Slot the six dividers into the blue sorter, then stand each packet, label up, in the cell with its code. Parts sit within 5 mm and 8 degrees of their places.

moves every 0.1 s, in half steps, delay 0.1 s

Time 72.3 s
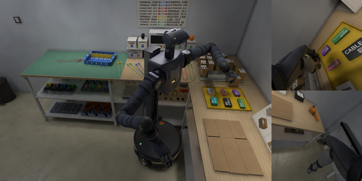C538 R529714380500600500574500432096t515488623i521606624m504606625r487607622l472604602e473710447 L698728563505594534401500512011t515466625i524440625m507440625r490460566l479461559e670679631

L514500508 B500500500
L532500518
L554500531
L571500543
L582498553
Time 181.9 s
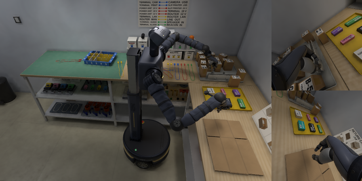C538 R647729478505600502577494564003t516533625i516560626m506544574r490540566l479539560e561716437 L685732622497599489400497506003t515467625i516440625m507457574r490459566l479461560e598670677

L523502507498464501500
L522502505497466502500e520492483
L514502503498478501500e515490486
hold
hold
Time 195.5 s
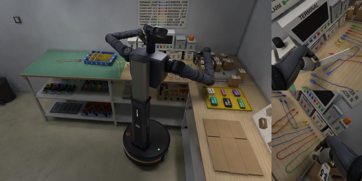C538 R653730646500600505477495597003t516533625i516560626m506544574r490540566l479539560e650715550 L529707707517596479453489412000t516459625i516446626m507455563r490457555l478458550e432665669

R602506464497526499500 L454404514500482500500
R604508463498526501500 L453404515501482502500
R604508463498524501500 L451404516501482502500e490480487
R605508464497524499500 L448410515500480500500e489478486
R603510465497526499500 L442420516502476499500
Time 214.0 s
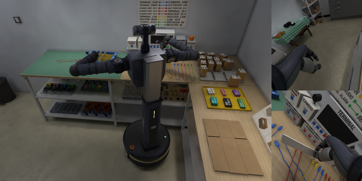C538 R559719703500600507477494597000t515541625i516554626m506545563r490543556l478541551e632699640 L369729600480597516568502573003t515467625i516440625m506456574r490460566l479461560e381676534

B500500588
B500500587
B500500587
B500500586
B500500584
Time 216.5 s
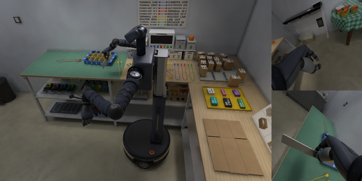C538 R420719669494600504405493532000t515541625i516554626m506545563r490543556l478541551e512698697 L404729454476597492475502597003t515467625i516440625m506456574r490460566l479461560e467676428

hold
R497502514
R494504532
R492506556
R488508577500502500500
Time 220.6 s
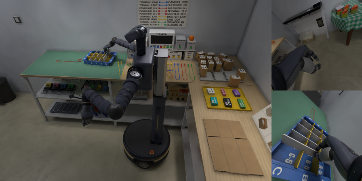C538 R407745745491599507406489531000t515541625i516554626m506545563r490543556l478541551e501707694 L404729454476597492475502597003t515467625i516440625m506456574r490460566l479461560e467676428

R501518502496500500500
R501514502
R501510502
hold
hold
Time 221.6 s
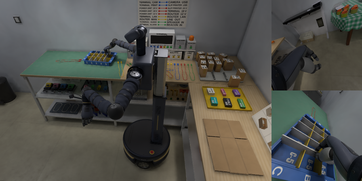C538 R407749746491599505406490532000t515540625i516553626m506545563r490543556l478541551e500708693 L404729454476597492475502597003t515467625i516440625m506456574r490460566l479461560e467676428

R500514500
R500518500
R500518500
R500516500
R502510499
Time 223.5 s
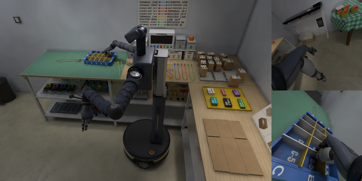C538 R407754746491599505406490532000t515541625i516554626m506545563r490543556l478541551e500710692 L404729454476597492475502597096t515511623i523395625m506399625r490460566l479461560e467676428

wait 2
Rt501505498i501494498
Rt500501500i500499500
Rt500499500i500501500
Rt500497500i500502500
Rt500496500i500503500
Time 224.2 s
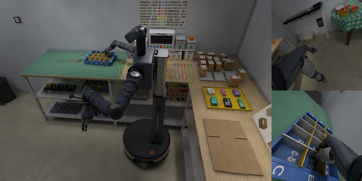C538 R407754745491599505406490532000t515539625i516555626m506545563r490543556l478541551e500710692 L404729454476597492475502597096t515512623i524395625m506394625r490460566l479461560e467676428

Rt500494500i499506499m500500502r500499501l500499501
Rm500501504r500500503l501498503
Ri499503500m500500505r500499504l500498505
R497500499i500501500m500499507r500498507
hold
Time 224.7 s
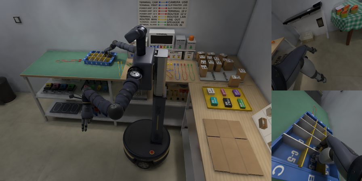C538 R407754746491599505406490532004t515533625i515561626m507545569r490541561l478539556e500710692 L404729454476597492475502597096t515512623i524395625m506394625r490460566l479461560e467676428

R500496500m500500502r500499504l501500502
R500488500m500500502r500500502
R503476498r500500502l501500502
R504460491m500499503l500500502
R505448474
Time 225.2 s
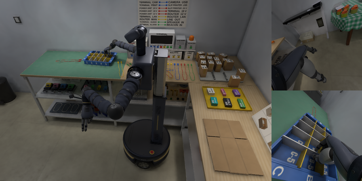C538 R407749745491599505406490532004t515533625i516561625m507544573r490540566l479539558e501709693 L404729454476597492475502597096t515512623i524395625m506394625r490460566l479461560e467676428

R509446450l500500501
R514450431
R516458415498500501500
R517464405
R515470402
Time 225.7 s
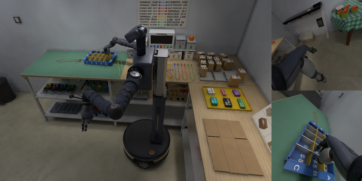C538 R411737726490599506406489532003t515533625i516561625m507543574r490540566l479539559e515702696 L404729454476597492475502597096t515512623i524395625m506394625r490460566l479461560e467676428

R517474401
R517480401
R520486401
R520488401
R519488400
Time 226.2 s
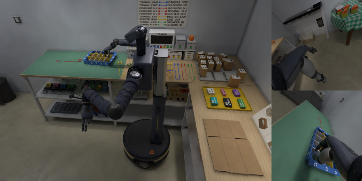C538 R416732700490599506406489532003t515533625i516561625m507543574r490540566l479539559e523696697 L404729454476597492475502597096t515512623i524395625m506394625r490460566l479461560e467676428

R519488400e503496501
R518486402
R518488407
R516490418
R510492440
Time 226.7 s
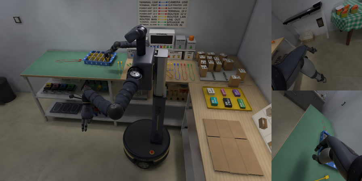C538 R420729675490599506406489532003t515533625i516561625m507543574r490540566l479539559e521696698 L404729454476597492475502597096t515512623i524395625m506394625r490460566l479461560e467676428

R505496462
hold
R502500496
hold
R499500498
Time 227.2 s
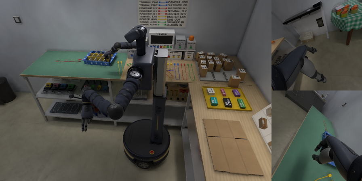C538 R421728670491599505406489532003t515533625i516561625m507543574r490540566l479539559e520697697 L404729454476597492475502597096t515512623i524395625m506394625r490460566l479461560e467676428

R497500499
hold
R501500502 B499500499
B495500491
B488500476
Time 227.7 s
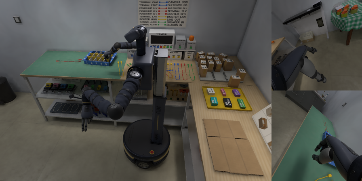C538 R422728670491599505406490532003t515533625i516561625m507543574r490540566l479539559e521698697 L404729455476597492476502597096t515512623i524395625m506394625r490460566l479461560e467676429

R505498501 L501498502 B480501459
B474501445
L505496504 B469502435
R503498501 B466502430
L498500501 B464502428
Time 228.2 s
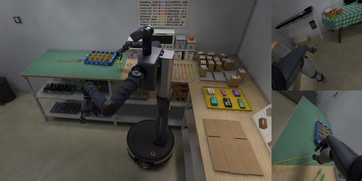C538 R461728684492599507415490551003t515533625i516561625m507543574r490540566l479539559e563697690 L399729477475597497496502600096t515512623i524395625m506394625r490460566l479461560e454676439

R502500499 B466502432
B469502438
B475501449
R496500500 L499502498 B481501463
B489501479
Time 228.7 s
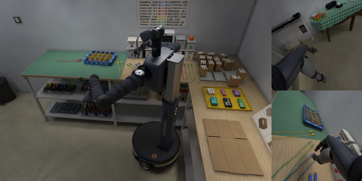C538 R503728690493599508427489567003t515533625i516561625m507543574r490540566l479539559e604697674 L399729500475597502517502599096t515512623i524395625m506394625r490460566l479461560e445676451

R495500499 B496500492
R495502499 L496502498 B500500495
B501500489
B501500481
B500500474
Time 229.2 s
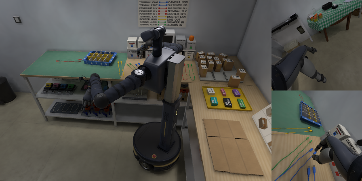C538 R509728691494599509430489571003t515533625i516561625m507543574r490540566l479539559e609698671 L397729505475597504521502598096t515512623i524395625m506394625r490460566l479461560e442676454

R504500502 B500500468
L501500502 B500500462
B500500456
R500500500 L499500503 B500500449
B500500444
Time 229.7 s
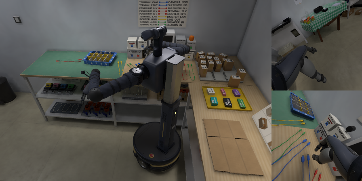C538 R531728695495599510441489580003t515533625i516561625m507543574r490540566l479539559e627697661 L393729528476597507535502594096t515512623i524395625m506394625r490460566l479461560e429676471

B500500439
B500500435
R502500499 B500500431
L501500502 B500500427
B500500423
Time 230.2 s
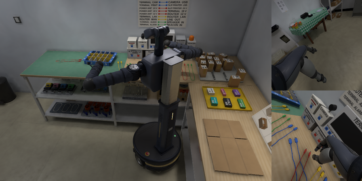C538 R567728694498599510462489592003t515533625i516561625m507543574r490540566l479539559e653697638 L393729567478597513557502582096t515512623i524395625m506394625r490460566l479461560e414676503

B500500420
B500500418
B500500416
B500500414
B500500413
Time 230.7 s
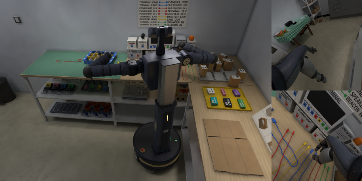C538 R611728682501599511492489599003t515533625i516561625m507543574r490540566l479539559e675697602 L406729613483597519579502561096t515512623i524395625m506394625r490460566l479461560e407676545

R502500499 B500500412
B500500413
B500500414
R500498500 B500500415
B500500416
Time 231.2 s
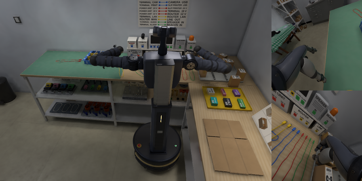C538 R650728655504599510524489597003t515533625i516561625m507543574r490540566l479539559e686697559 L434729654490597523594502533096t515512623i524395625m506394625r490460566l479461560e413676590

B500500419
B500500422
B500500425
B500500429
B500500433
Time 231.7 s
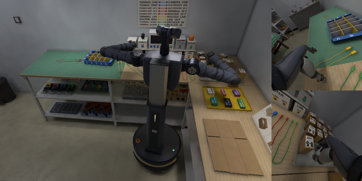C538 R676728622507599508550489586003t515533625i516561625m507543574r490540566l479539559e683697520 L469729682497597525600502505096t515512623i524395625m506394625r490460566l479461560e431676626

B500500438
R498500501 B500500443
B500500448
L497500499 B500500453
B500500459
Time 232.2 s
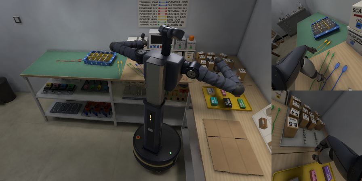C538 R689728594508599507567489574003t515533625i516561625m507543574r490540566l479539559e675697493 L498729695502597525599502484096t515512623i524395625m506394625r490460566l479461560e449676649

B500500466
B500500473
B500500479
R499500503 L497500499 B500500486
B500500492
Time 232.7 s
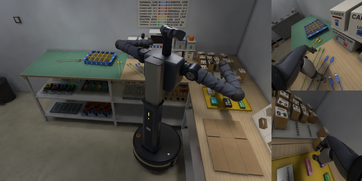C538 R692728580509599506573489567003t515533625i516561625m507543574r490540566l479539559e669697481 L512729699504597525597502475096t515512623i524395625m506394625r490460566l479461560e459676657

hold
hold
hold
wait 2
R505500509500496500500 L510500497500506500500t500489502i500506501m500506500
R514500522502490499500 L524500493498512501500t500483502i500512501m500512500
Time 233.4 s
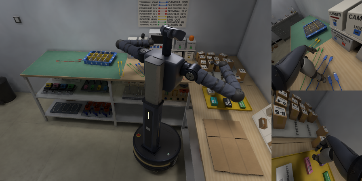C538 R693728580509599506573489567003t515533625i516561625m507543574r490540566l479539559e669698481 L512729699505597525597502474096t515511623i524395625m506394625r490460566l479461560e460676658

R522500540502480499500 L544498487499522503500t500485501m500512500
R531500554502472499500 L560498482499530503500t500490500i500506499m500512500
R536498563503470498500 L568498477498536504500t500498499i500507499m500505500
R536498567504468500500 L570498476498538504500t500498500i500503500m500505500
R536496567504466500500 L573498477498538504500i500503500m500503500
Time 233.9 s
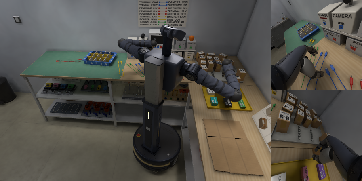C538 R700728593508599509557488581003t515533625i516561625m507543574r490540566l479539559e673707494 L526729695508597522587504451068t516494624i523411626m506410625r490460566l479461560e467675664

R536496567503466498500 L573498477497538502500t500496500i500499500m500501500
R536498567505468497500 L573498477498538501500t500492500i500502500m500502500r500500498l500499498e545488524
R538498566506468499500 L573498477499538503500t499500500i500499500m500501500r500501500l500499500
R537498564504468500500 L573498477500538504500i500502500r500500501
R535498558504470500500 L574498476499538503500r500500501
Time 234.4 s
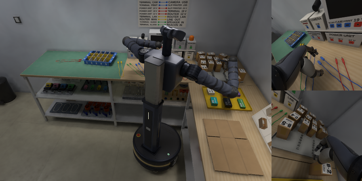C538 R709727611505599515530485594003t515533625i516561625m507543574r490540566l479539559e677712514 L546728689512598517565506424062t515490625i523412626m506413625r490460565l478461559e480673671

R524500544503478498500 L574500476499538503500t500502500
R517498527502486499500 L572498475499538503500
R508498514 L572496475499538503500l501501500
R502498503502498499500 L572496475500540504500e549488515
L572498475502540503500e548488513
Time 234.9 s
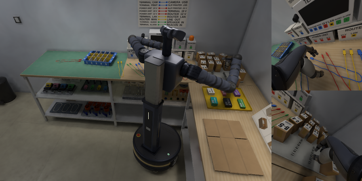C538 R714727620502599517515483597003t515533625i516561625m507543574r490540566l479539559e677712523 L566728682513598512534507406064t515492625i523414626m506413625r490460566l479461560e493672676

L573498477501538502500e548490510
L573498477501536502500
L573498477502538503500
L574498476502538503500
L574498476501538502500
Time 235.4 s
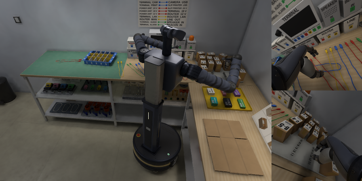C538 R714727620503598517515482597003t515533625i516561625m507543574r490540566l479539559e677712522 L585727676513599509499509400064t515492625i523414626m506413625r490460566l479461560e507670679

L572498475501538502500e543490502
R500500500 L572498475503538501500e540486501
L573498477503538501500
L573498477504538502500
L573498477503538501500
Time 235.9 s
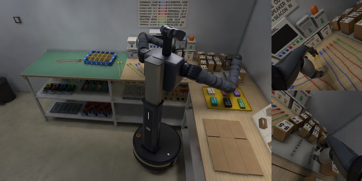C538 R714727620503598517515483597003t515533625i516561625m507543574r490540566l479539559e677712522 L605727669514599506465511407064t515492625i523414626m506413625r490460566l479461560e519668679

L572498475503538501500
L572498475503538501500e544498495
L572498475504538500500e539494495
L573498477504538500500e538494493
L573498477503538501500e540498492
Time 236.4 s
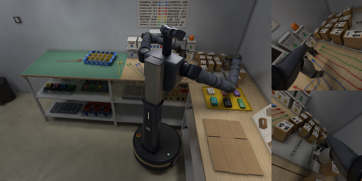C538 R714727620503598517515482597003t515533625i516561625m507543574r490540566l479539559e677712522 L624727663514599505435513425064t515492625i523414626m506413625r490460566l479461560e531667677

L573496477502538499500e543502490
L572496475503538498500e545504489
L572498475503538498500e544502487
L573498477503538498500e543498486
L573500477503538498500
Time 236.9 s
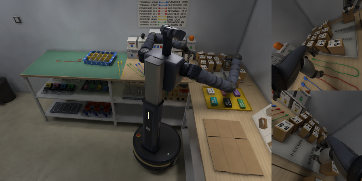C538 R714727620503598517515482597003t515533625i516561625m507543574r490540566l479539559e677712522 L644726656515599503413514453064t515492625i523414626m506413625r490460566l479461560e543667674

L573498477503538498500
L572498475503538498500
L573498477503538498500
L568498477503536498500
L563498480502532496500
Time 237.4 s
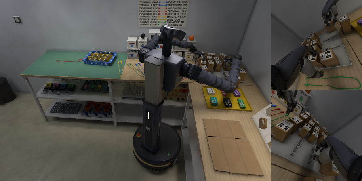C538 R714727620503598517515483597003t515533625i516561625m507543574r490540566l479539559e677712522 L663726650516599501402516487064t515492625i523414626m506413625r490460566l479461560e557669668

L549498484502526496500e538510477
L531500490501518497500
R498500501 L514498496
hold
L500500500
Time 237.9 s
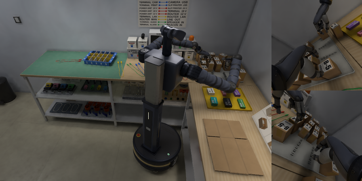C538 R714727620503598517515482597003t515533625i516561625m507543574r490540566l479539559e677712522 L673725647518598499402518504064t515492625i523414626m506413625r490460566l479461560e563671664

L500500500
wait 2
R499498498
L498502501
L498514501
R500500500 L500532500501500502500
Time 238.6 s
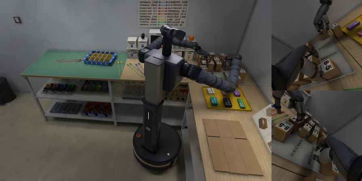C538 R714727620503598517515482597003t515533625i516561625m507543574r490540566l479539559e677712522 L673726647518598499402518504064t515492625i523414626m506413625r490460566l479461560e563672664

L500554500
L500568500
R499500503 L498564501
L498552501
L500534500e502512496
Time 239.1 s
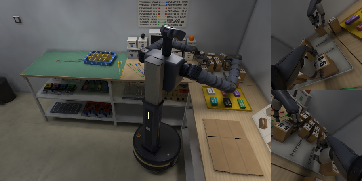C538 R714727620503598517515483597003t515533625i516561625m507543574r490540566l479539559e677712523 L673740647517599499402517504064t515492625i523414626m506413625r490460566l479461560e564681663

L499520498
L500504500
R501500497 L499502498
hold
hold
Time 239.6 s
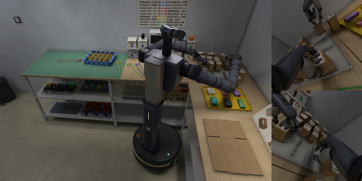C538 R715727620503598517515482597003t515533625i516561625m507543574r490540566l479539559e677712522 L673744647517599499402517504064t515492625i523414626m506413625r490460566l479461560e565681663

Lt500497500i500503500m500504500
Lt500496500i500504500m500505500
Lm500505500
Lt500496500i500504500m500505500
Lt500496500i500504500m500505500
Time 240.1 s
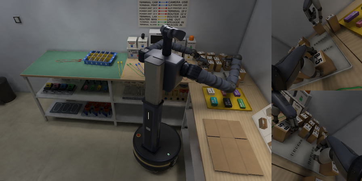C538 R715727620503598517515482597003t515533625i516561625m507543574r490540566l479539559e677712522 L673744647517599499402517504055t515488625i523418626m506419625r490460566l479461560e565681663

Li500504500m500502500
Lt500501500i500505500m500499500
R498500501 L498500501t500496499i500502499m500503499
R496500500 Lt501486498i500506499m500508498r500500498l500500498
R486500492 Lt502476496i499509498m500512497r500500497
R471498480 L498496501t502475496i499511499r500500497l501500497
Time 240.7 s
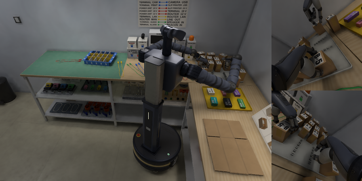C538 R714727620503598517515483597003t515533625i516561625m507543574r490540566l479539559e677712521 L673744647517599499402517504050t515486624i524421625m506421625r490460565l479461559e564681663

R450498465 L500490500t501475495i499513498m500514497r500500497
R431498453 L500480500t501475495r500500497l501499497
R423500446 L501462497r500500497
R426500447 L499444498m499513497r500500497l500500498
R440500459 L498426501r500500497l500500498
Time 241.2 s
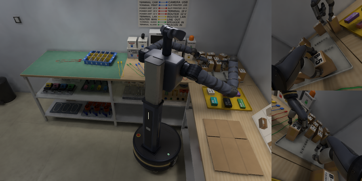C538 R699727609504598517515482597003t515533625i516561625m507543574r490540566l479539559e674712504 L673739647517599499402517504048t515486624i524422625m507422625r490460560l479460555e564678664

R458500474 L498414501e495452503
R479500489 L498412501e494450501
L496414500r500499498l500499498e489454502
R501500497 L482428504
L461442510
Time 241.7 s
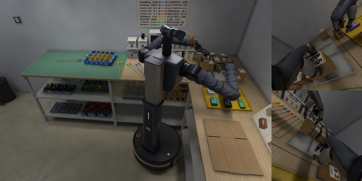C538 R691727604503598517515482597003t515533625i516561625m507543574r490540566l479539559e673710498 L672717647517598500402517504048t515486624i524422625m506422625r490460557l479460552e561666665

L435466516r499498499l500499499
R498498501 L419480521
L411492524e419486536
L416494520e422486529
L436496513
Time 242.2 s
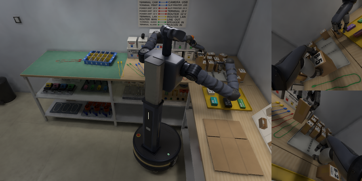C538 R691727604503598517515482597003t515533625i516561625m507543574r490540566l479539559e673710498 L653710652518598500402518503048t515486624i524422625m506422625r490458556l478459551e541661674

L457498510
L480500505
hold
hold
R498500501 L498498501
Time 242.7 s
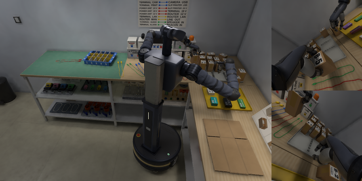C538 R691727604503598517515483597003t515533625i516561625m507543574r490540566l479539559e673710498 L646710654517598499402517504048t515486624i524422625m506422625r490458556l478459551e536661675

L497498499
B500500506
B500500519
B500500534
R498498504 L496500505 B500500547
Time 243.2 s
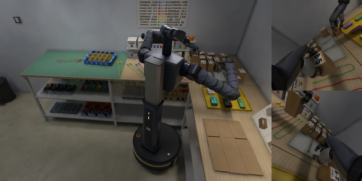C538 R689727609502598518512482598003t515533625i516561625m507543574r490540566l479539559e675710505 L642710656517599500401517500048t515486624i524422625m506422625r490458556l478459551e529661675

B500500558
B500500566
R498500501 L497498499 B500500572
R498500501 L497498499 B500500575
B500500576
